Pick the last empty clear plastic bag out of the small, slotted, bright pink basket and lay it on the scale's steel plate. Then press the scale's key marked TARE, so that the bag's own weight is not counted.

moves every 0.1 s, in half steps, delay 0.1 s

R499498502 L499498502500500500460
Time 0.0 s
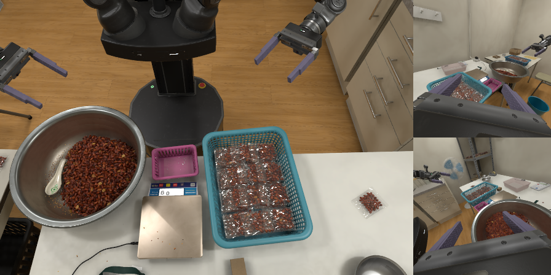C560 R393660379583547470464503407110e358591472 L548657392432527431433516572110e559602507

L484508498507498498460
L457526494519498495460
L435538492526496493460
L426542492531492493460
R499500502 L422544495533490492460
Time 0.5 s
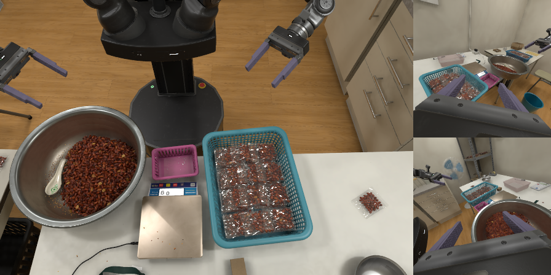C560 R393660379583547470464503407110e358591472 L538663391435539434431507572085e553596503

L419544498533488492460
L416542499531486493460
L416538499529482492468
L417536498526478493500
L417534493522476494500
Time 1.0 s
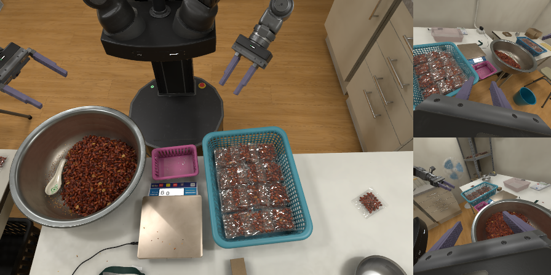C560 R393661379583547470464503407110e358591472 L515675389448562441421492561040e541586499

L417536487518474492500
L419538481516470493500
L422540474511468494500
L428540463505466493500
L437542454501466492500
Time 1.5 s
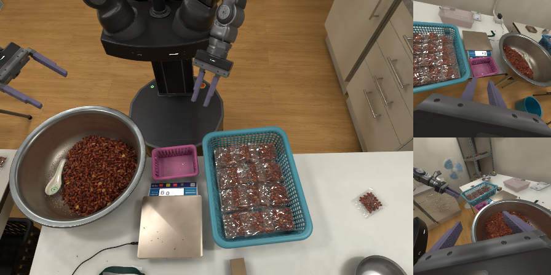C560 R393661379583547470464503407110e358591472 L493686383469574440407489536031e533582489

L442544449498466493500
L446544440496466494500
L449546433492466493500
L455546433492468493500
L463542436491472494500
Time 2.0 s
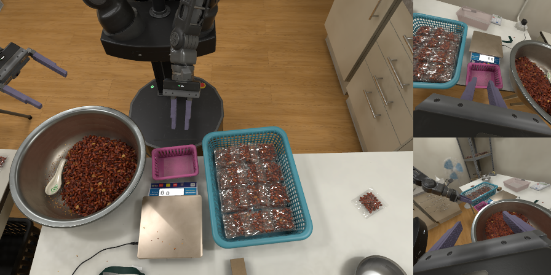C560 R392661379583547470464503407110e358591472 L478700367494574433400497505031e512582460

L473536442491476494500
L480530451491482494500e429536451
L487518467494488498500
hold
L501498498498500499500
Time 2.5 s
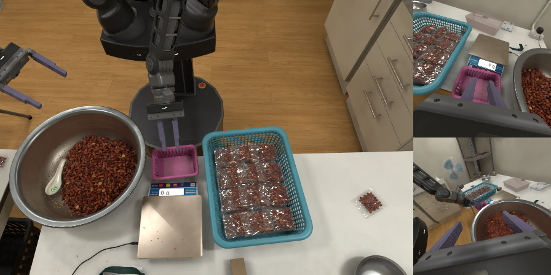C560 R392661379583547470464503407110e358591472 L472708355510570429401500487031e493591444

hold
hold
L504514491
L509538478
L511556472
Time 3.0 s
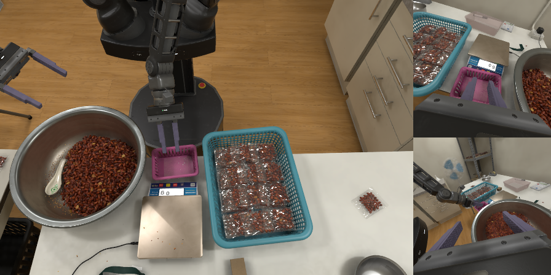C560 R392661379583547470464503407110e358591472 L472711353510569429401500487031e492592443

L508558473
L508552480497502501500
L506542485
L504532491
L502526494
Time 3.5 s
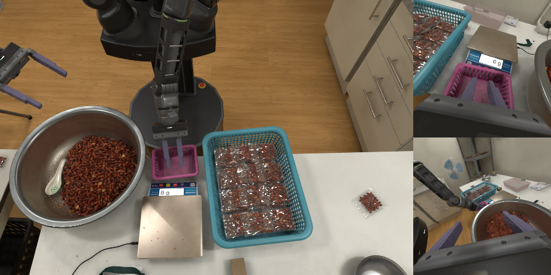C560 R392661379583547470464503407110e358591472 L474725347509569428401500488031e491603431

L501524496
L502522494
L503514497
hold
L501500503
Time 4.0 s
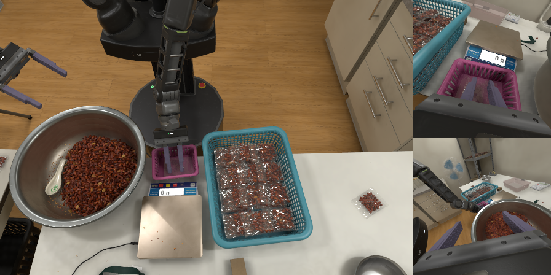C560 R392661379583547470464503407110e358591472 L474730345509569428401500488031e490609427

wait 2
L501502503502500501490
L502506501500500500490
L502506501500500500490
hold
L501506503502500501490
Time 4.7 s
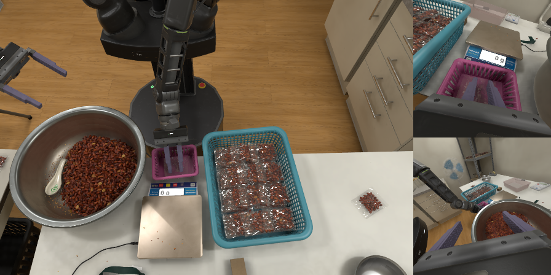C560 R392661379583547470464503407110e358591472 L474730345509569428401500488023e490609427

L503506503502500501490
L503506503502500501490
L503506503502500501492
L501506503502500501494
hold
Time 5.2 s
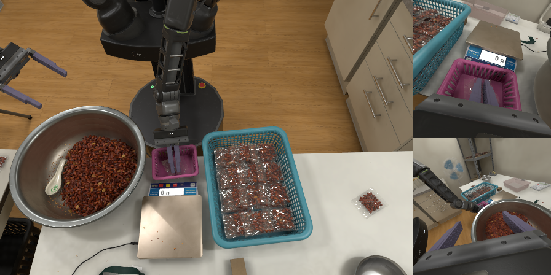C560 R392661379583547470464503407110e358591472 L474731345509569428401500488004e491609427

hold
hold
L503480503e492484514
L503452503
L501428498
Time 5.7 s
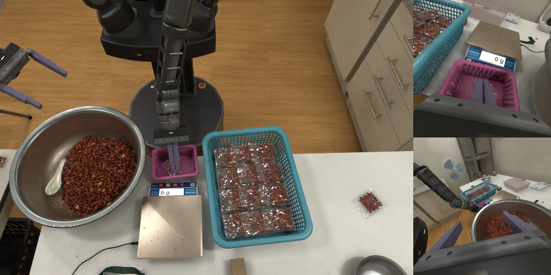C560 R392661379583547470464503407110e358591472 L474728345509569428401500488003e490607428

L502424494
L503426488
L503436486
L502460490
hold
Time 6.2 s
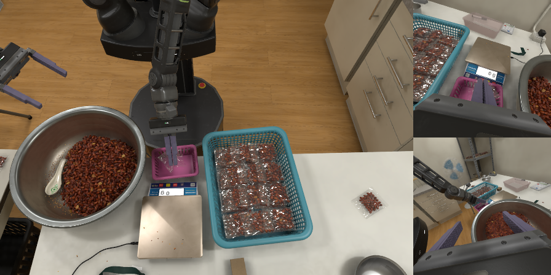C560 R392661379583547470464503407110e358591472 L474709343509569428401500488003e491596438

L502498501
hold
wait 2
L503498503
L505498504
hold
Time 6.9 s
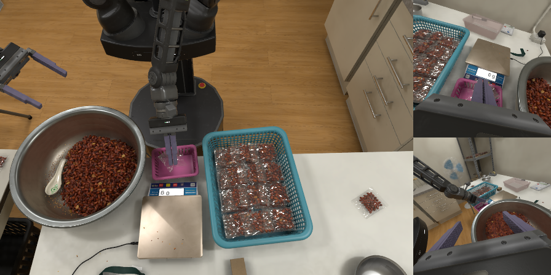C560 R392661379583547470464503407110e358591472 L475709343509569428401500488003e491595439

hold
hold
L501498496498500499500
L501498466496504499500
L501496432494508500500
L500496412491510501500
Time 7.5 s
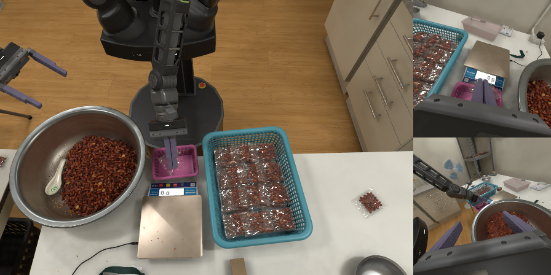C560 R392661379583547470464503407110e358591472 L475709337508568427401500490003e491596438

L499494403489512500500e501544460
L501494399489512500500e499550459
L500496401489512500500
L500506408491512501500
L501516415491512501500
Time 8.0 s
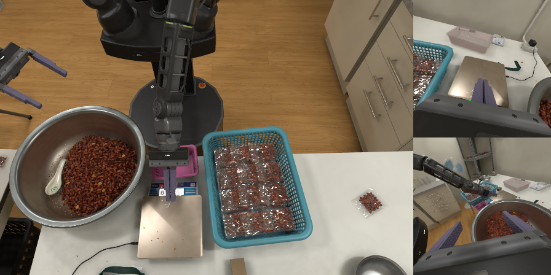C560 R392661379583547470464503407110e359591472 L474708310500562421400500500003e491609427

L501524432491508501500
L500526451493506502500
L500524468
L501522477
L500522483498502499500
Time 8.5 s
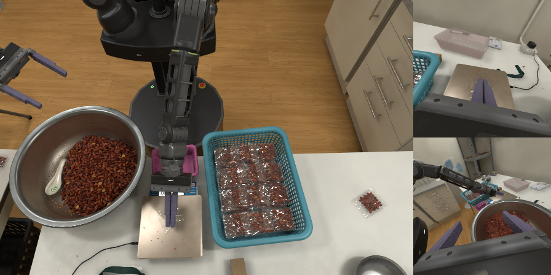C560 R392661379583547470464503407110e359591472 L474715295495558419400500506003e493625418

L503520488
L502512494
hold
hold
hold
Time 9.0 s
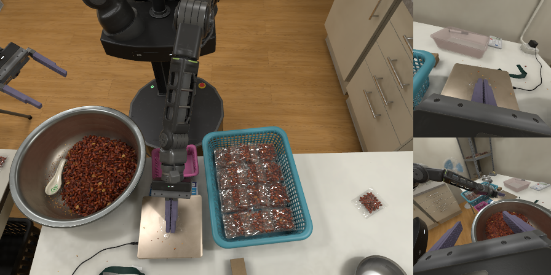C560 R392661379583547470464503407110e359591472 L474718293495557418400501506003e493631416

L501504503499500502533
L501506503
hold
hold
hold
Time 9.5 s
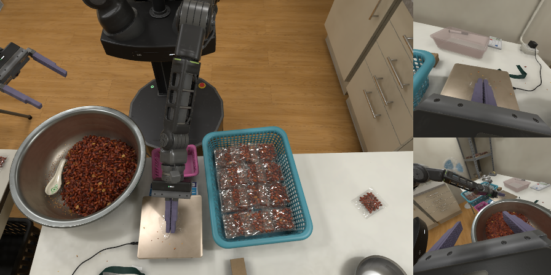C560 R392661379583547470464503407110e358591472 L474718292495556418400500506006e494631416

hold
hold
hold
hold
hold
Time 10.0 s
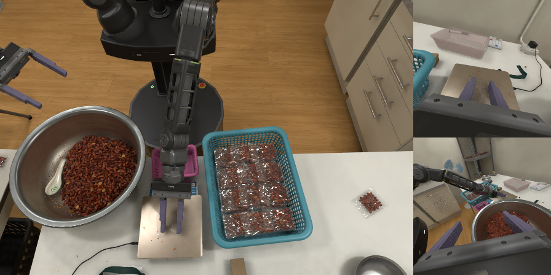C560 R392661379583547470464503407110e358591472 L475718292495556418400500506035e494631416

L498478521509504506490
L495454539517506511490
L494442549520508514490
L489454556523510518500
L487472555527510519473
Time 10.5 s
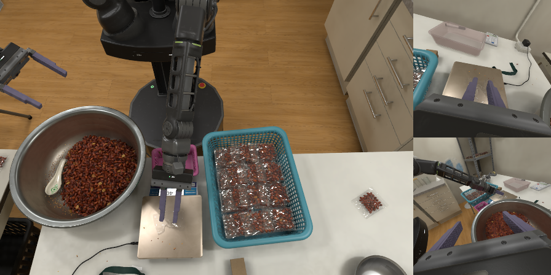C560 R392661379583547470464503407110e359591472 L473710300486565425401491511026e495620420

L483486554527510519500e502472516
L481494555527510519500e513480510
L481500555526510521500e513488505
L478504556524510520500
L478506556525512518500
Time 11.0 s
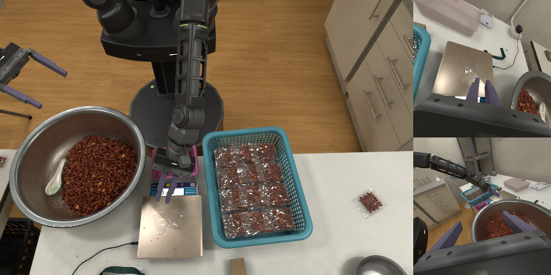C560 R392661379583547470464503407110e358591472 L468708314467576444406470515012e496612424

L479506554525512518500
L481510553523510518500
L483510549521508517500
L487506540518506514500
L493502523510504508500
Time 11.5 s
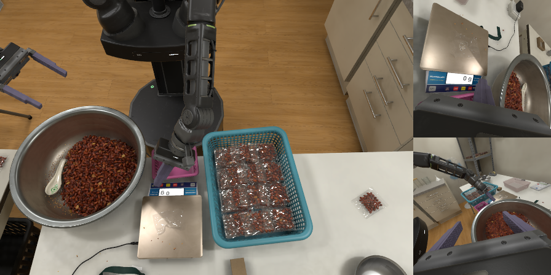C560 R392661379583547470464503407110e359591472 L462710328450579464413452514000e500612424

hold
hold
hold
hold
hold
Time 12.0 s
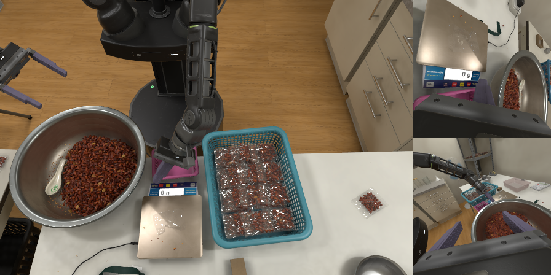C560 R392661379583547470464503407110e359591472 L461711329448579467415450514000e501612424

L500524500
L500548500502502501500
L500550500
L500538500
L501530503
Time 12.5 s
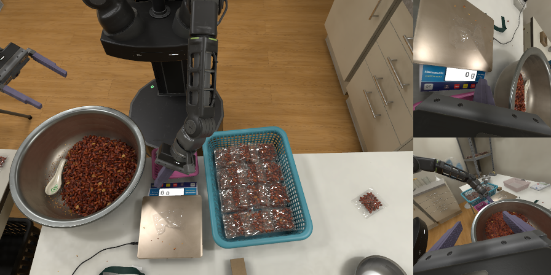C560 R392661379583547470464503407110e359591472 L461720329447579468415449514000e501617421

L501524503
L501522503
L502520501
L502510501
hold
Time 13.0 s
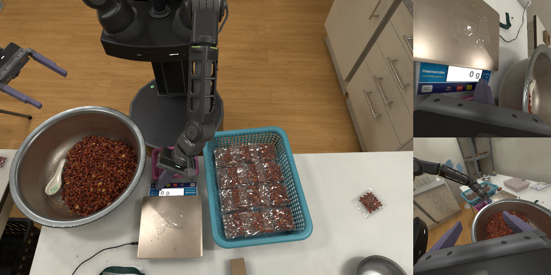C560 R392660379583547470464503407110e359591472 L461726329447579468415449515000e502621419

hold
L503472503501500498540
L503436503497500497540
L505410509488498491540
L508410518484498487540
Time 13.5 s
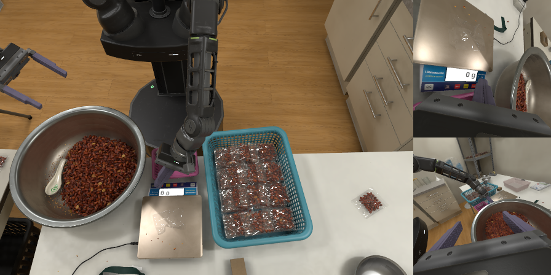C560 R392661379583547470464503407110e358591472 L461717329449579466414451515004e501617421

L510420523479498483540
L513434522474498479540
L512440524474498479540
L512444524474498479540
L512444524474496479540
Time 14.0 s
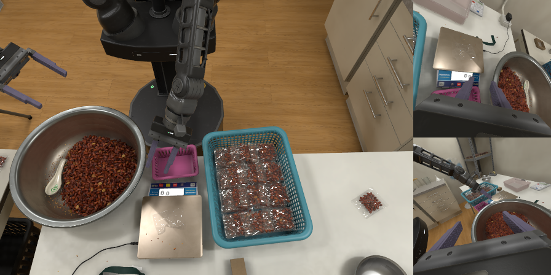C560 R392661379583547470464503407110e358591472 L464697335464577447407471522049e501596437

L512444524474496479540
L512446524474498479540
L511452521478498480539
L508472514487498489500
hold
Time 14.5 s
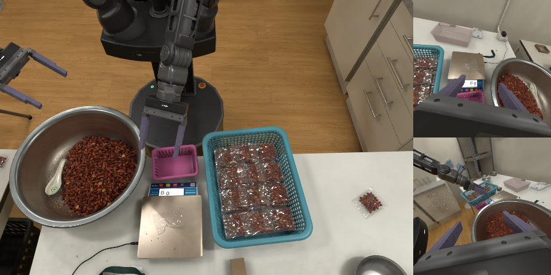C560 R392661379583547470464503407110e358591472 L466683341479568430403494524094e502585451

L503500499
hold
hold
hold
hold
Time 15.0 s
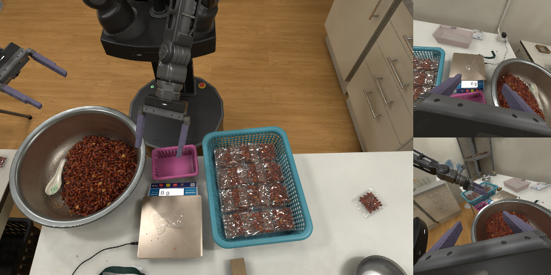C560 R392661379583547470464503407110e358591472 L467683341479568429403495524110e502585452

hold
hold
hold
hold
hold
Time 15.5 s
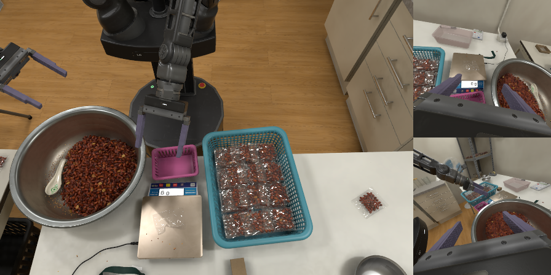C560 R392661379583547470464503407110e358591472 L467683341479568429403495524110e502585452

done
